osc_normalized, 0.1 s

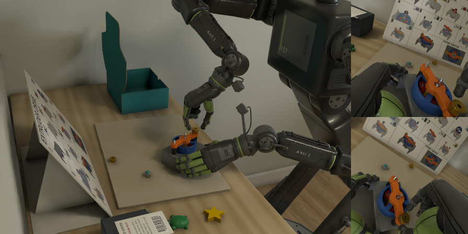R 396 0 917, 0 0 -100, 99 -16 0, 16, tips 15 25 124, 15 68 125, 6 43 73, -10 41 65, -21 39 59. L 422 49 849, 41 -74 -53, -88 -48 -1, 96, tips 16 17 121, 22 -111 121, 5 -110 125, -12 -103 122, -28 -104 103. Base. Camera 826 994 1529, -30 -83 -48, -95 32 5

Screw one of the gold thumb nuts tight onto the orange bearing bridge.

[0.002, -0.004, 0.000, -0.001, 0.001, 0.319, 0.68, 0.000, 0.000, 0.000, 0.000, 0.000, 0.000, 0.000, 0.000, 0.000, 0.000, -0.008, 0.004, 0.000, 0.000, 0.000, 0.000, -0.002, 0.000, 0.000, 0.000, 0.000, -1.00, 0.000, 0.000, 0.000, 0.000, 0.000, 0.000, 0.000, 0.000, 0.000, 0.000, 0.000, 0.000, 0.000, 0.000, 0.000, 0.000, 0.000, 0.000]
